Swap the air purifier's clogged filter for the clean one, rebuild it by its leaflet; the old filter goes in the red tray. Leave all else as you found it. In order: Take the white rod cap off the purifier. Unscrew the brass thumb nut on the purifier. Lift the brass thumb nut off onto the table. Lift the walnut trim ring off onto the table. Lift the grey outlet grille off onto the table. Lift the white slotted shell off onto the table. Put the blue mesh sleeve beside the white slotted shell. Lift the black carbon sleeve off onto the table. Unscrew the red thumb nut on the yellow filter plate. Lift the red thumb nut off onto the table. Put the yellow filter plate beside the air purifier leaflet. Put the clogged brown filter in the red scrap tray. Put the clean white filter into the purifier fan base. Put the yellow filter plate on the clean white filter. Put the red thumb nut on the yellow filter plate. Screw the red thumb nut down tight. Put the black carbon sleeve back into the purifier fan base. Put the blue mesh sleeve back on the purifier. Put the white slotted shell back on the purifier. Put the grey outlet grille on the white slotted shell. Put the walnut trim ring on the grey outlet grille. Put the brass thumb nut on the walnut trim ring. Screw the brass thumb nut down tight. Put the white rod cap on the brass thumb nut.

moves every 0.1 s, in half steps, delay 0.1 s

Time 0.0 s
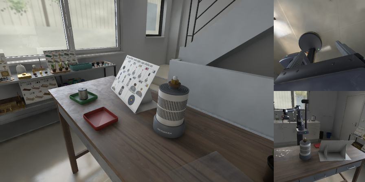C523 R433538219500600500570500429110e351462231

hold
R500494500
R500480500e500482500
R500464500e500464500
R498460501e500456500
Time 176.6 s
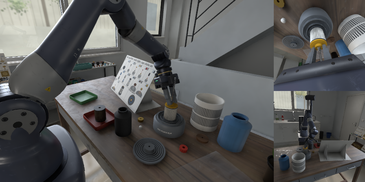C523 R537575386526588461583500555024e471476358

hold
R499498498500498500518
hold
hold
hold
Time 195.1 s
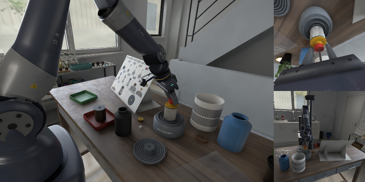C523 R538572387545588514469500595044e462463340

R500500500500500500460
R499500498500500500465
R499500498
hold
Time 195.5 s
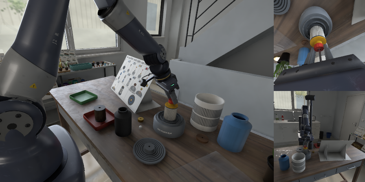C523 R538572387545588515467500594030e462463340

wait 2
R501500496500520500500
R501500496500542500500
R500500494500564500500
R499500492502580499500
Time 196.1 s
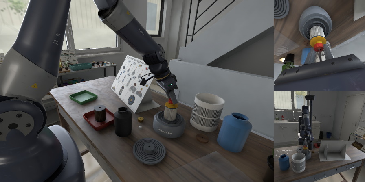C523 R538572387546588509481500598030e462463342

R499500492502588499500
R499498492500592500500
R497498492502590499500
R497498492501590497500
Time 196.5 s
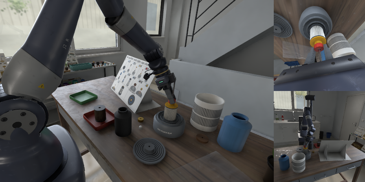C523 R538572386542588480543500590030e465468350

R495498493499588498500
R495498493501590497500
R496498495501590497500
R494498496499590498500
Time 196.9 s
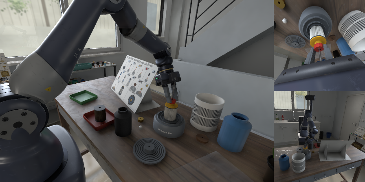C523 R537572385520588457590500543030e473478358

R494498496499590498500
R495498498501588497500
R493498498501588497500
R494498500499590498500
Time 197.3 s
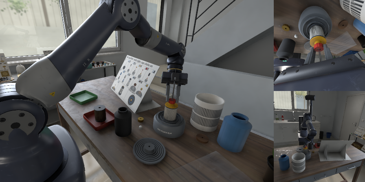C523 R536572385485588456595500469030e485490360

R494498500499590498500
R494498502499590498500
R494498502499590498500
R496498501499588498500
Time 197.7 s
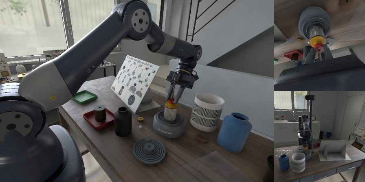C523 R535572386463588472561500421030e490493357

R497498503500590500500
R497498503498590501500
R497500503498590501500
R499500503500588500500
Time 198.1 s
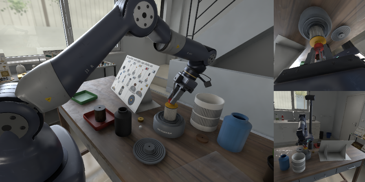C523 R535572387453588501498500400030e492489348

R499500503500588500500
R499500504498590501500
R501500504498590501500
R501500502500590500500
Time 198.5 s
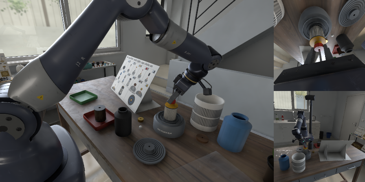C523 R535572388464588530436500423030e488480340

R501500502498590501500
R503500501498588501500
R503502501498588501500
R502502499498588501500
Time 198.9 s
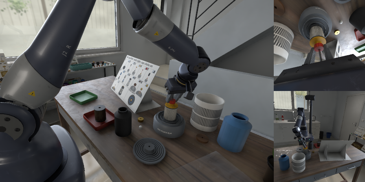C523 R536572388491588546402500481030e478470335

R502502499498588501500
R501502497500586500500
R501502497500572500500
R499502498500550500500
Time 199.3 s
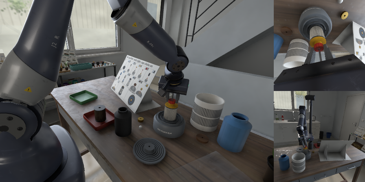C523 R538572388522588542411500546030e468464334

R497502499500526500500
R497502499500508500500
hold
hold
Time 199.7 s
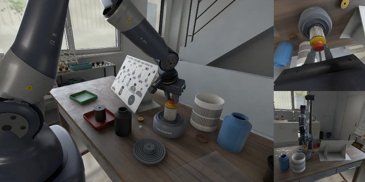C523 R538572388531588536425500566030e465463335

R497502499500498500513
hold
hold
R498498501500500500500
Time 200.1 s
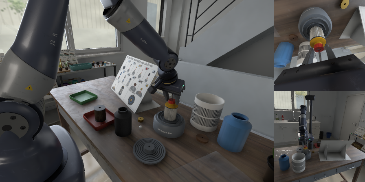C523 R538572388531588536424500566043e465463335

R498498501500496500500
R498498501500476500500
R497498499500450500500
R496498499500426500500
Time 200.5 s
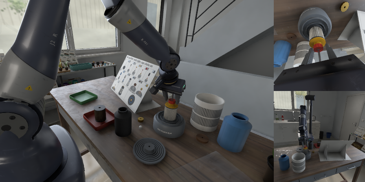C523 R537572388526588539417500556043e466463335

R494500500500410500500
R494500500500398500500
R493498498501388502500
R492498496501384502500
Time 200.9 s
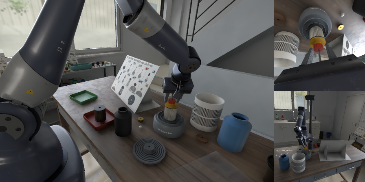C523 R536572389495588546401500489043e475468334

R492500494500382500500
R494500494500382500500
R494498494501384502500
R495498491501384502500
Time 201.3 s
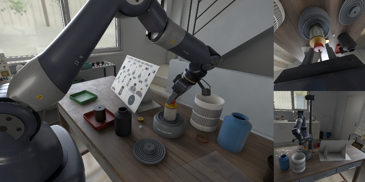C523 R535572388458588521455500410043e490483343

R497498491500384500500
R497498492500382500500
R499498492498382501500
R501500491498382501500
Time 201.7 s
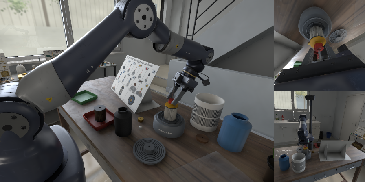C523 R535572386456589486531500405043e492491351

R502498493500384500500
R504498494500382500500
R504498494500382500500
R507500495500382500500
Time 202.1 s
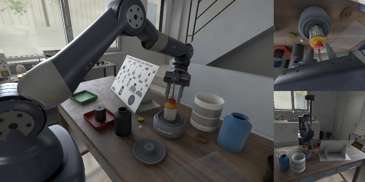C523 R536572385483588456593500464043e486490360

R508498497500382500500
R506498500500384500500
R505498502500382500500
R505498502500384500500
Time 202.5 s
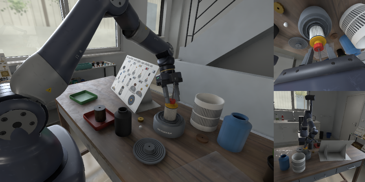C523 R537572385523588459587500549043e473478358

R503498503500382500500
R501498504500388500500
R500500506501396502500
R499500504501406502500
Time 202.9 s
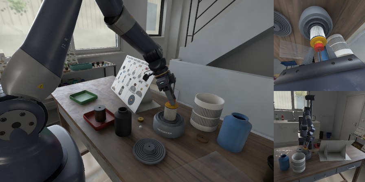C523 R538572386546588490520500598043e464467348

R499498504500422500500
R499498503502442499500
R500498500502470499500
R500498500500490500460
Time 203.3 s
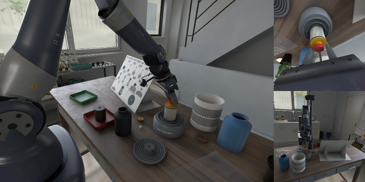C523 R538572387545588515469500595043e462463341

R498500501500498500460
R499500498500500500460
R499498498500500500467
R499498498
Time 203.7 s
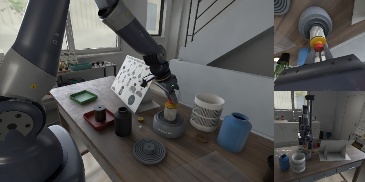C523 R538572387545588516467500594030e462463340

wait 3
R501498496500520500500
R501498496500544500500
R500498494500566500500
R499498492500582500500
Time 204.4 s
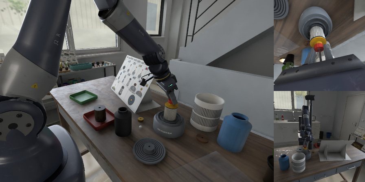C523 R538572387546588509482500598030e462463342

R499498492500590500500
R499498492500596500500
R497496492500596500500
R497496492499596498500
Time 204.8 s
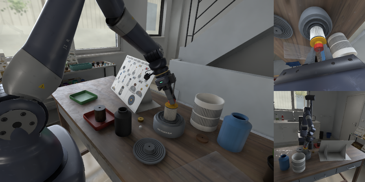C523 R538572386541588479546500589030e465469351

R495496493499596498500
R495496493499596498500
R494496496499594498500
R494496496499594498500
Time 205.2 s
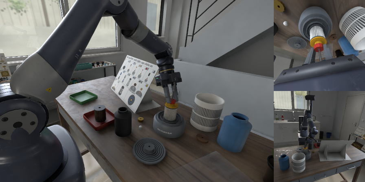C523 R537572385516588456594500535030e474479359

R495496498499594498500
R493496498499596498500
R494496500499594498500
R494496500499596498500
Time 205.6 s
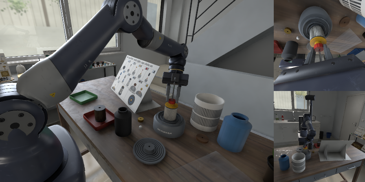C523 R536573385483588456594501466030e484489360

R494496502499594498500
R495496504499594498500
R497496503499596498500
R497498503497594499500
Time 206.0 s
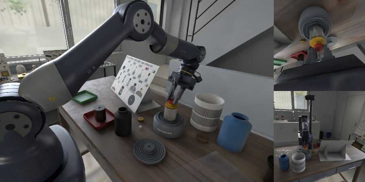C523 R535573386458588478548501412030e491493355

R498498505497596499500
R499498504497596499500
R499498504497596499500
R499498504497596499500
